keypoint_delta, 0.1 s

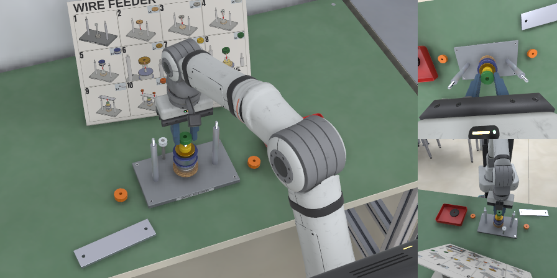R -30 1115 955, 0 100 0, -94 0 -33, 29. Camera 2099, 1 76 65, 100 -2 0

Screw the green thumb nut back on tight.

R500504500473501491527501510
